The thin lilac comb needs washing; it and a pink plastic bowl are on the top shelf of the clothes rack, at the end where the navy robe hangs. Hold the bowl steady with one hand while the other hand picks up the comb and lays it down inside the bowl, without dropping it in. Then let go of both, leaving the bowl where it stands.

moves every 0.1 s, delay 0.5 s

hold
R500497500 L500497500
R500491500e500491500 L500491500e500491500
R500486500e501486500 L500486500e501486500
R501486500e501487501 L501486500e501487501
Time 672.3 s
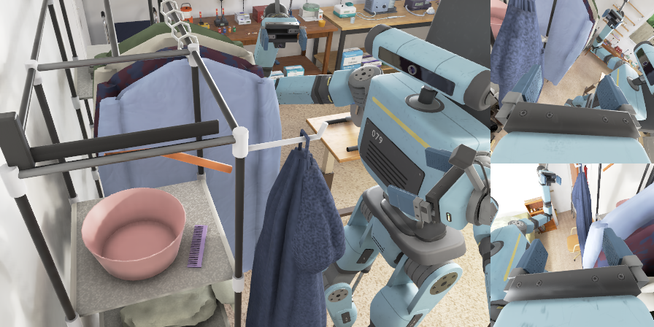C538 R527610520509508401400498490094e515695612 L568611384441522578572472563094e626694331

R501493500 L501492500
hold
L498501500
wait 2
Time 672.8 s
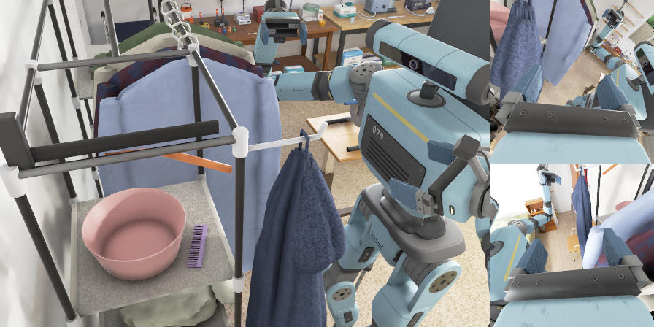C538 R527606520509508401400498490094e515691612 L568606383441522578572472563094e626690330

hold
Re505493513
Re513482532
Re518476540
Re519474538
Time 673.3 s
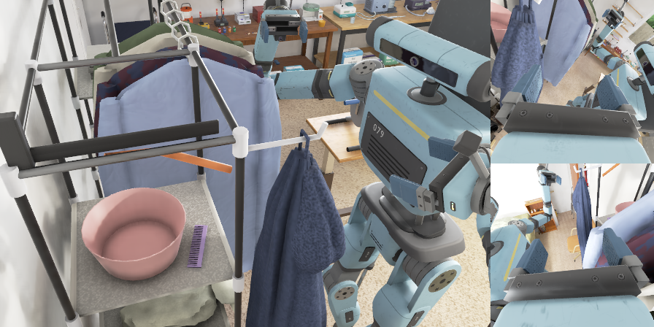C538 R526605520509508401400498490094e515689612 L568605383441522578572472563094e626689331

Re519474534
Re519474530
Re519473526 L500500499
Re518474522
Re517477520
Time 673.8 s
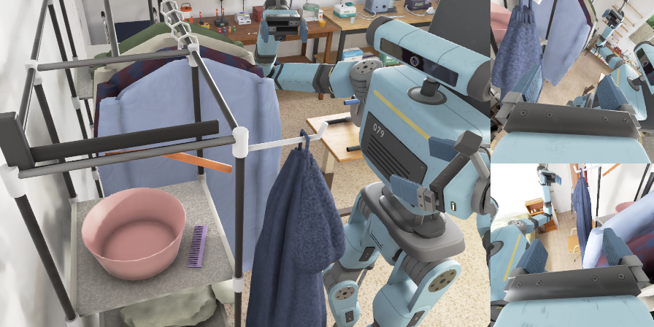C538 R527605520509508401400498490094e520683623 L568605384441522578572472563094e626689331

Re516478517
Re515479515
Re514480514
Re513481511 Le500501500
Re513482509
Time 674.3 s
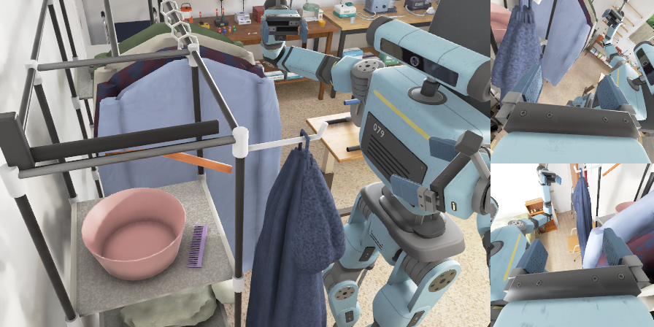C538 R527604520509508401400498490094e530668639 L568605383441522578572472563094e626689331

Re511484507
Re510487507
Re510486506
Re510486506
Re509486504
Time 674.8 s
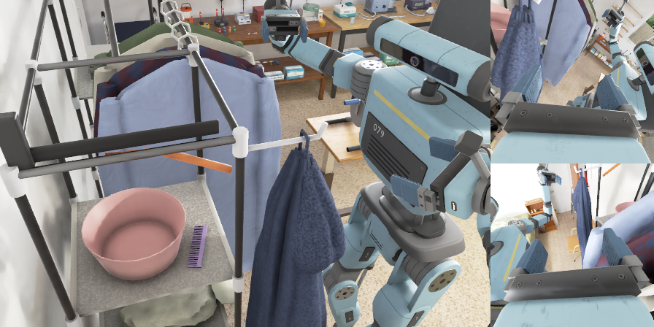C538 R527604520509508401400498490094e538657647 L568605383441522578572472563094e626689331

Re509487504
Re508488503
Re507489502
Re507489502
Re508489503
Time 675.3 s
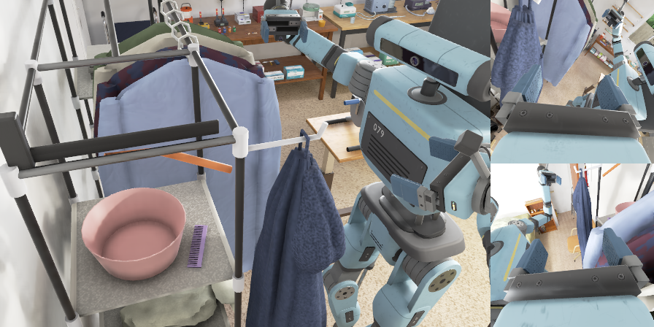C538 R527604520509508401400498490094e544649651 L568605384441522578572472563094e627689331

Re508489503
Re507490502
Re508489502
Re509487502
Re508488502
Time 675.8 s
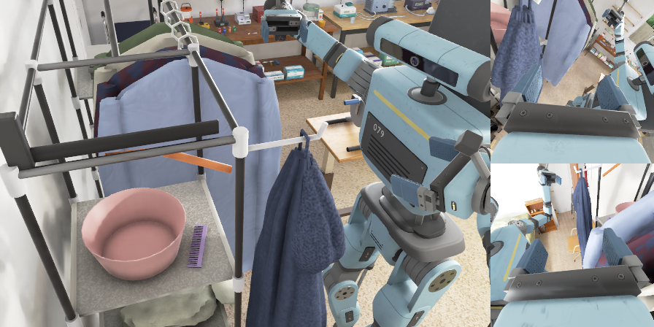C538 R527604520509508401400498490094e549642653 L568605384441522578572472563094e627689331

Re507489501
Re507490501
hold
hold
hold
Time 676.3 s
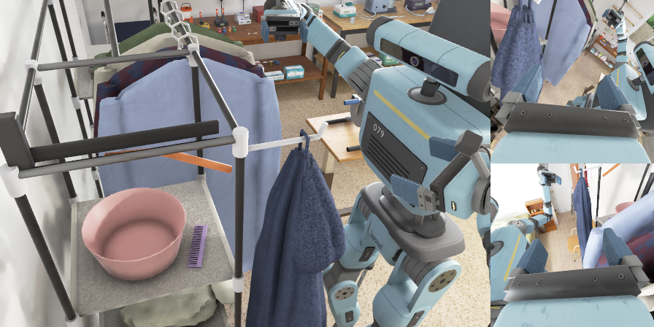C538 R527604520509508401400498490094e553636654 L568605384441522578572472563094e627689331

R499502486504501500500 L487502493499497498500
R498504470507501499500 L474504484498494496494
R497505456509502498500e485453472 L465506476497491495500
R496507449511503498500e486445464 L459508471497489494487
R496507448511504499500e488444459 L456508471497489493500
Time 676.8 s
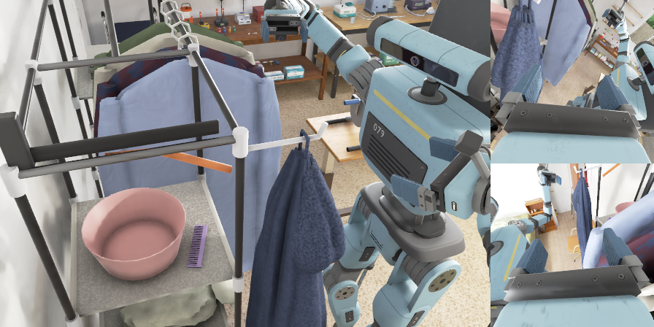C538 R527604520509508401400498490094e556632655 L568605383441522578573472563094e627689331

R495508451510504499500e490446455 L455508473497488493494
R494508455510504499500e494450454 L455508475497487494500
R493509459509505499500 L454509475496487494494
R493509461508505499500 L453511475496487493500
R493509462508505499500 L453513476497487493494
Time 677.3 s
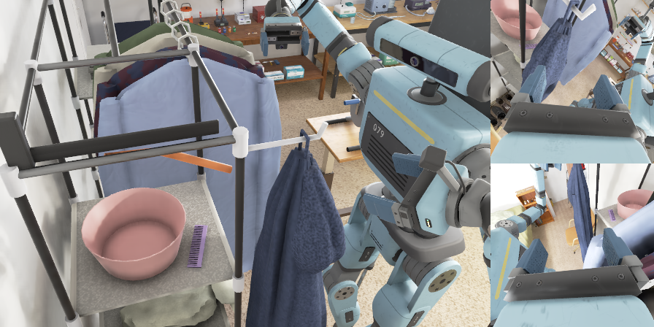C538 R525607500506523403400502494094e549613643 L551608373433531567560469574081e626684329

R492510464508505498500 L453515479496487494500e477492506
R491509465507506498500 L453516483496486494494e475494508
R489511466507506499500 L452518490497486493500
R488512466507506499500 L452520495497488493493
R486514466507507498500 L452520499498489494500
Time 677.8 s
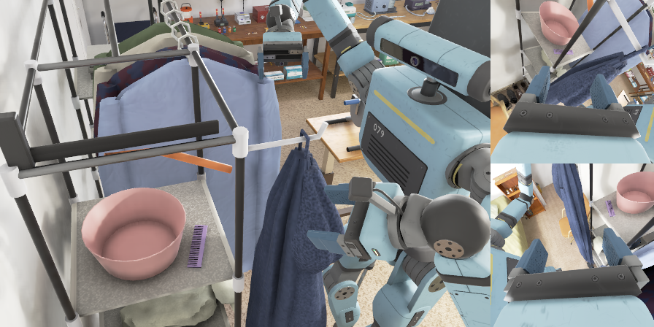C538 R522612476500540408400505503094e546588618 L525614359425545549537468587063e617676330

R487514467507507499500 L455519502499489495500
R492509480504505499500e501494472 L473512502499493497500
R498502494501502500500e491505496 L492503501
Re486510507
Re485512508
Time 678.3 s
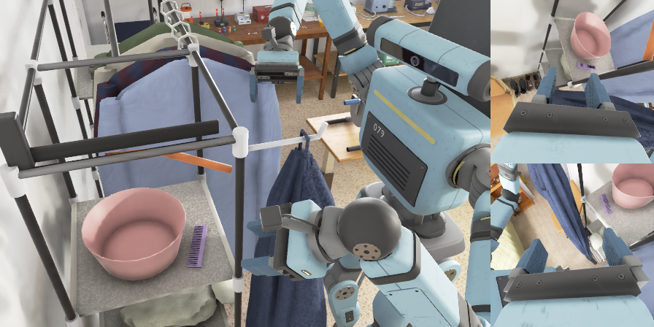C538 R516618456491553416401507514094e548573592 L499624352423557527511470595050e603672334

Re484513507
Re483514507
Re481516507
Re480518507
Re480519506
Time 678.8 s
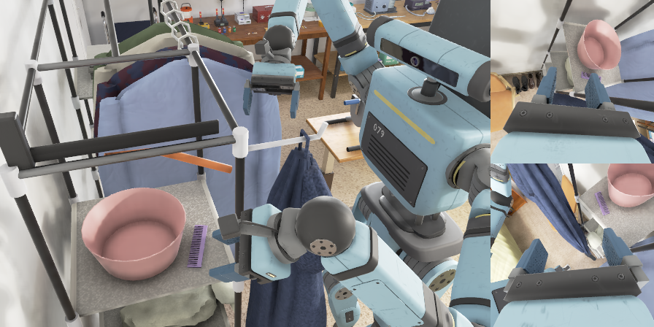C538 R513621449487558419402507520094e546571580 L490627353423560521503471596050e596670338

Re479521505
Re478524505
Re477526504
Re477528502
Re477530501
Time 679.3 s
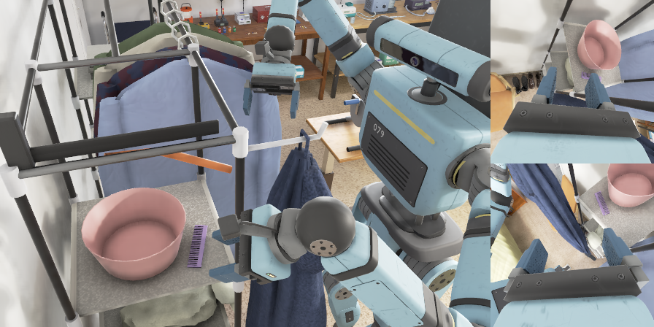C538 R513622449487558419402507520094e536580584 L490628353423560521502471596050e596670338

R500500500e477532499
Re477533497
R498502496501501499500e478532491 L495502501500499499496
R490510481504504499500e484518475 L477510502501495497500
R483519466506508499500e493500460 L460518504501492495500
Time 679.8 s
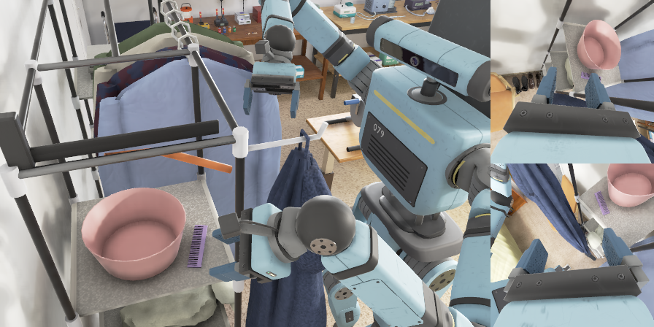C538 R513622449487558419402507520094e524593586 L490628353423560521502471596050e596670338

R478525459508512498500 L455522505501491494500
R476528459508514498500 L458520506501491494500
R477528461507515499500 L464516507501493496500
R477528464507515499500 L473510507500495497500
R478528466507515499500 L486506505500496498500
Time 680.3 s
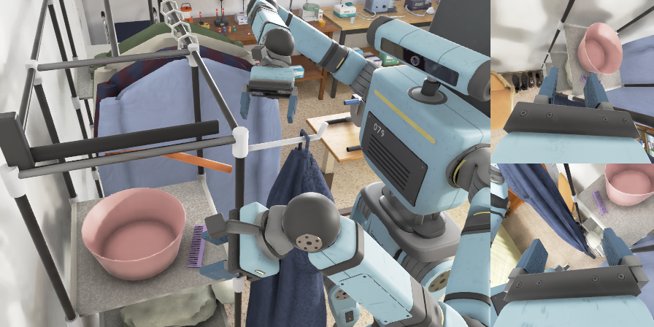C538 R511623446485560421403507523094e512608581 L486629354424562518499470595046e593670340

R478530468507516499500
R478529470506516499500
R480527472505515499500
R482524477504513499500
R485519484503511499500
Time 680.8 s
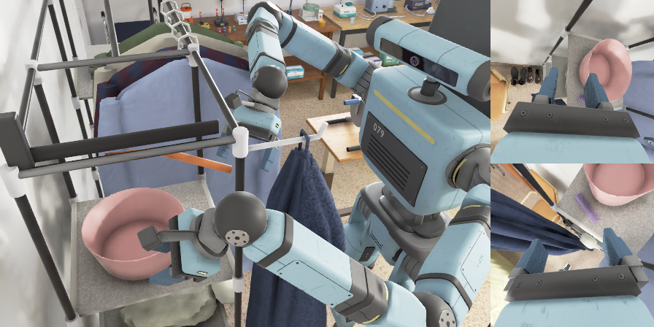C538 R497640423468572439414505551094e513605554 L464639357428569509482470594046e578666350

R491511492502506500500
hold
hold
hold
hold
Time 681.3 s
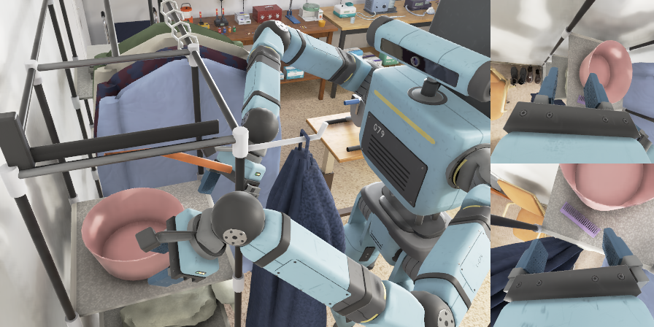C538 R486655408456579457431501572094e517610528 L464639357428569508481469593046e578666350

hold
hold
hold
hold
hold
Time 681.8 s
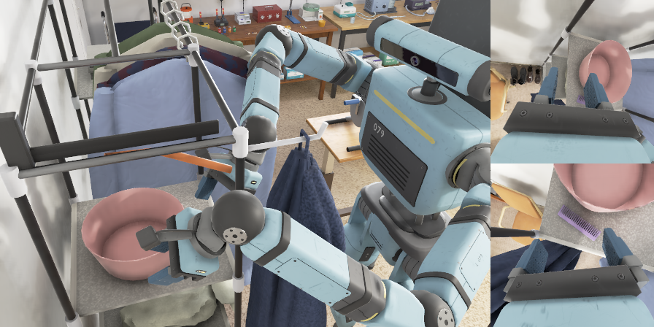C538 R485656406455579459433500574094e519612524 L464639357428569508481470593046e578666350

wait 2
Le506494495
Re502497500 Le511482489
L500499499e514475487
Re501497500 Le515474488
R501500500 Le514475490
L500500500e513475492
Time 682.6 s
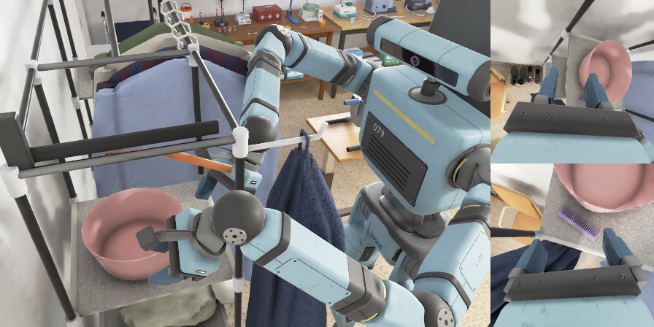C538 R485656406455579459433500574094e519611524 L463639357428569508481469593046e578666350

L499500500500501500500e512474494
L500500500e512474495
Le510474497
Le511474498
Le510473500
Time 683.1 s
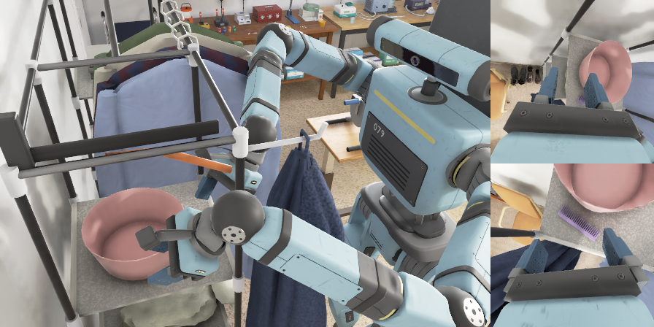C538 R485656406455579459433500574094e519611524 L463639357428569508481470593046e585654344

Le507472502
Le507474503
Le507474504
Le506474506
Le505475507
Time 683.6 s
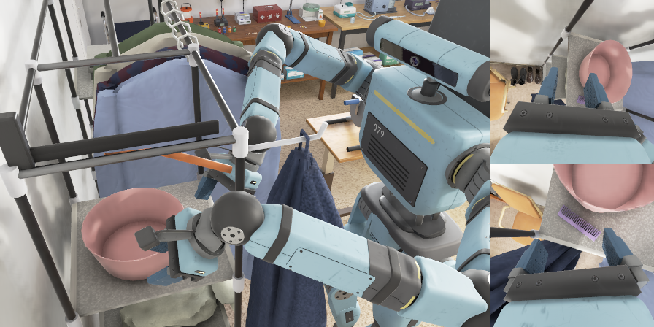C538 R485656406455579459433500574094e519610524 L463639357428569508482470593046e591639342

hold
Le502494502
L500501499
hold
hold
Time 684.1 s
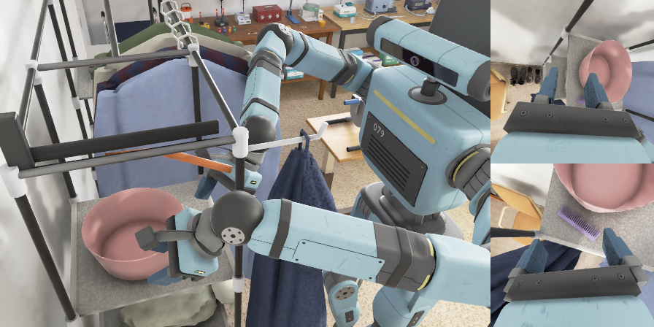C538 R485656406455579459433500574094e519611524 L463639357428569508482470593046e595624344

L491504508500501500500
L482509515499503500500
L476512519498504500500
L474513519498504500500
L475515519499504500500
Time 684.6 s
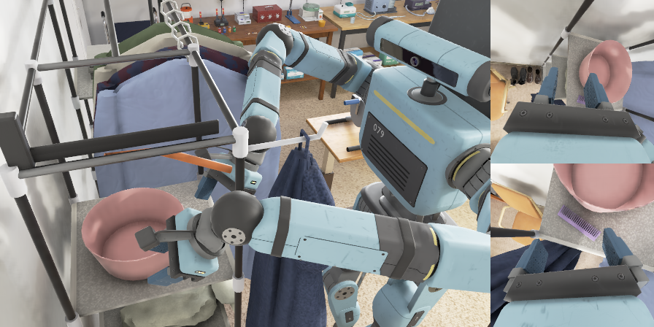C538 R485656406455579459433500574094e519611524 L463639357428569508482470593046e596620345

L477515518499504501500
L480518515499503501500
L483521512499503500500
L487521508
L491520504
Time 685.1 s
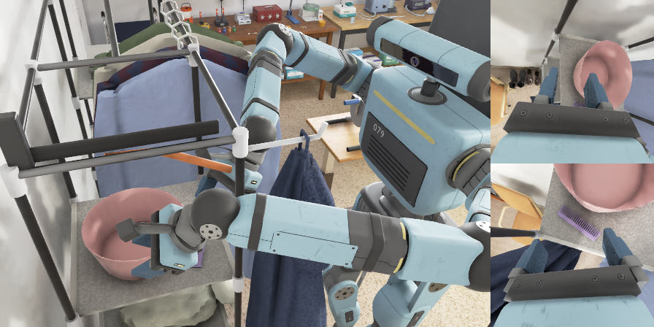C538 R485656406455579459433500574094e519611524 L454644365429570511487472595046e586623351

L494516502
L497512501
L499506501
hold
hold
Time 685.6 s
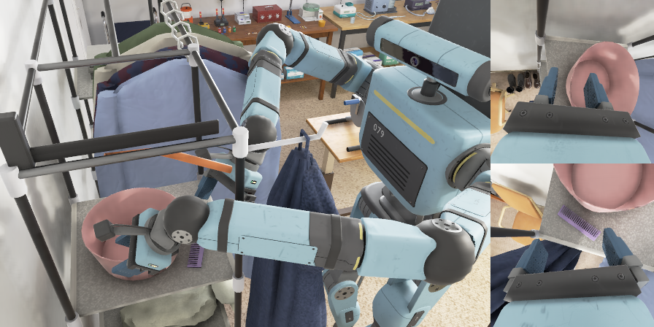C538 R485656406455579459433500574094e519611524 L443654372430570514492473596046e576629357

L500500500500500500460
L500500500500500500460
L500500499500500500460
L500500500500500500460
L500500500500500500479
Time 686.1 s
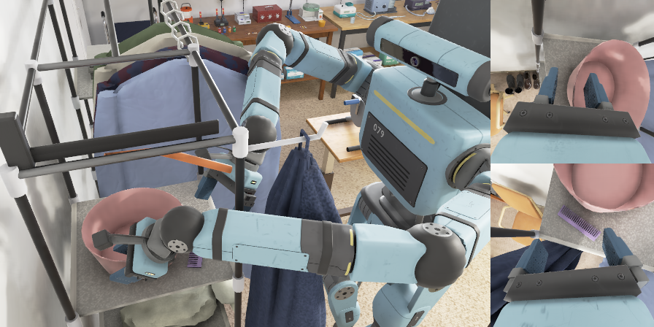C538 R485656406455579459433500574094e519611524 L442660373429569514492473596046e574632358

hold
hold
hold
hold
hold
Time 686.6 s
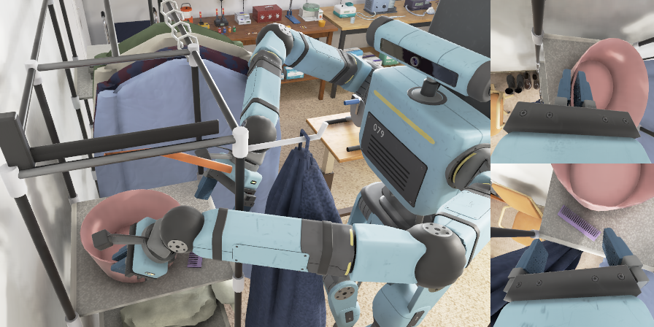C538 R485656406455579459433500574094e519611524 L442660373429569514492473596007e574632358

Re504493499
Re514480496
Re522472492
Re525472490
Re525475489
Re526478488
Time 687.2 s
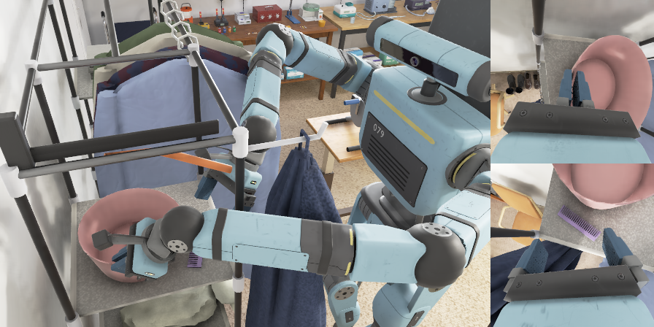C538 R485656406455579459433500574094e519611524 L442660373429570514492474596006e574632358

Re526480487
Re526483486
Re519489490
hold
hold
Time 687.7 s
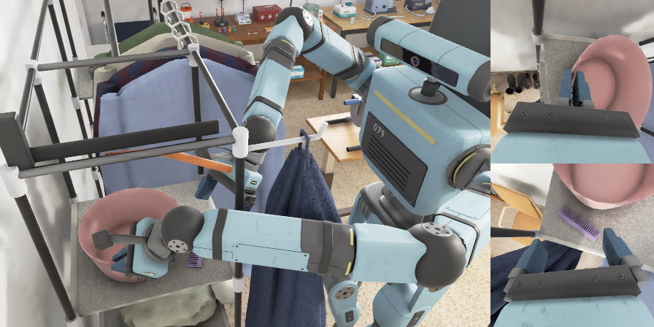C538 R485656406455579459433500574094e530598520 L442660373429569514492473596006e574631358

hold
hold
hold
hold
hold
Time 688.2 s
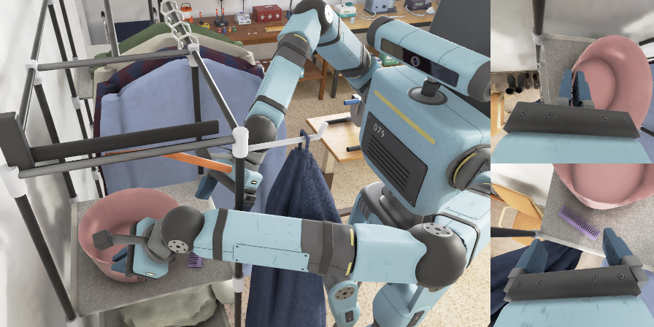C538 R485656406455579459433500574094e541590514 L442660373429569514492473596006e574631358

R491506498500505499500e495509494
R481512497501510499500e490518489
R478514496501512499500e488523488
R480513496501511499500e489523489
R488508498500506500500
R497502500500502500500
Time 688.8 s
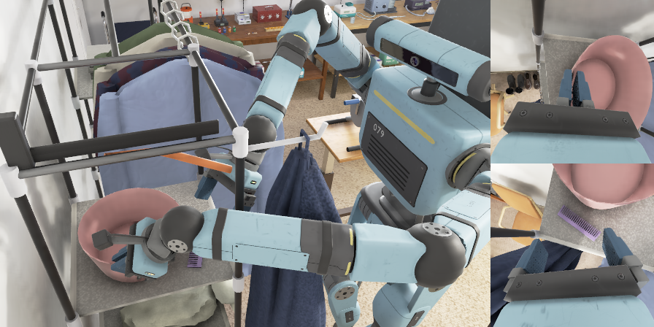C538 R485656406455579459433500574094e541590514 L442660373429569514492473596006e574631358

hold
hold
hold
hold
R496511498501501499500e492512498
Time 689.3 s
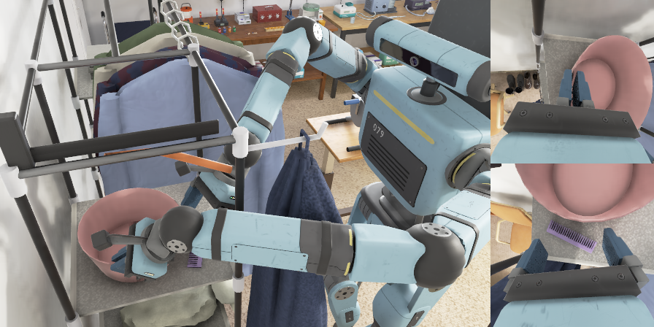C538 R475663405450581469447500585094e535601509 L441660373430570514492473596006e574631358

R493522497502502497500e485523496
R492526497501502497500e483526497
R493522497501502498500e487523498
R495517499e490518499
R498511499e493512500
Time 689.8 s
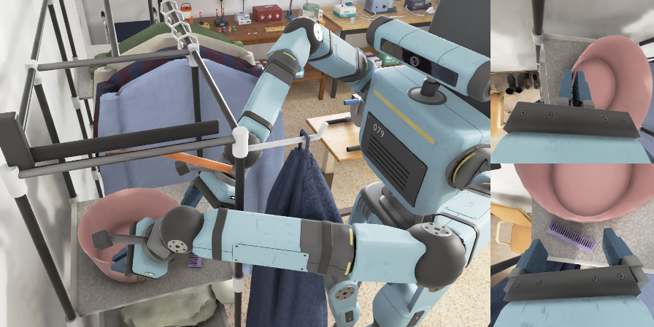C538 R475662405450581469448500585094e536601509 L442660373429570514492473596006e574631358

R499508500e494509501
R499506500e495507501
hold
hold
hold
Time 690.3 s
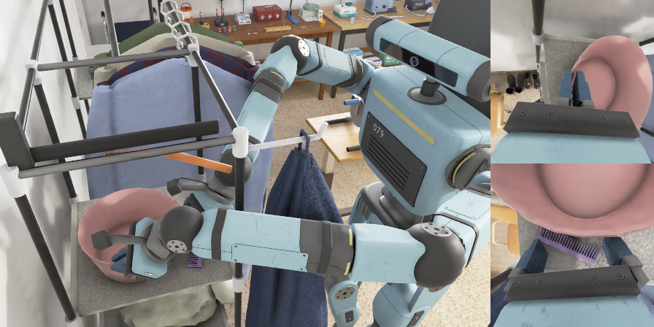C538 R472674403453584473450500587094e528613507 L441660373430570514492473596006e574631358

hold
R501501497500500500486
R503500494500500500468e498507496
R504500491e498510495
R505505490501500499460e499513493
R508510488e500514491
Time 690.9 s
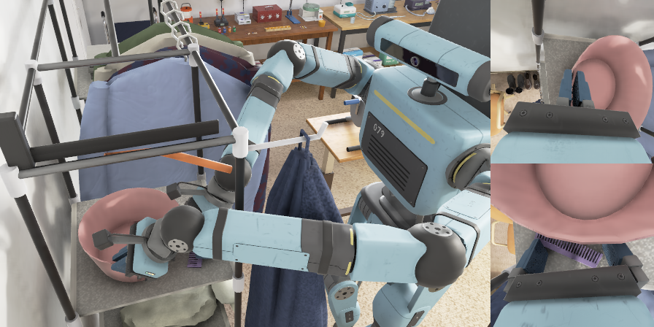C538 R471676403452584473450500587094e526616508 L442660373429569514492473596006e574631358

R499500499500500500500 L499501499500500500500
hold
hold
hold
L499500499
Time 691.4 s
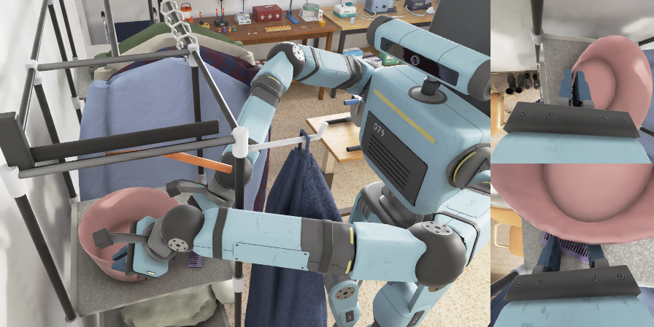C538 R471673401451583472451501587044e526617507 L442660373429569513492474596006e574631358

hold
hold
hold
hold
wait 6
R507488497500502500500e500498500
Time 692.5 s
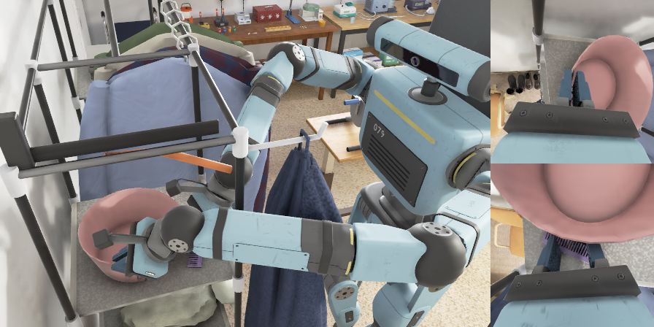C538 R471673401451583472451501587044e526617507 L442660373429569513492474596006e574631358

R514472495500503500500e504491500
R518461502500504502500e509477505
R520459513501506503500
R518465530503510503500
R515476543505512502500
R515491549503508502500
R517504549500503503500
R518515547497497504500
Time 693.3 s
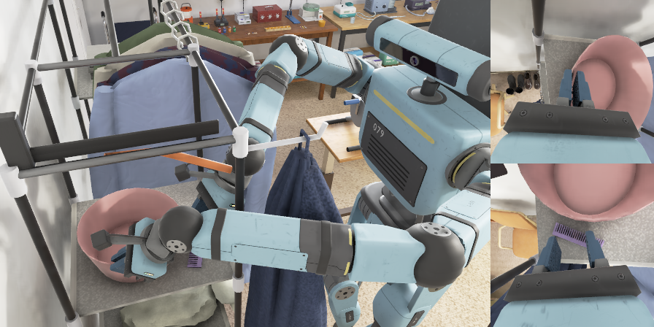C538 R477660401448582475456500590044e528612508 L441660373429569513492474596006e574631358

R520520544495494504500
R521520544495496503500e505478539
R520517545496501502500
R519512546498508501500
R517507544499513500500
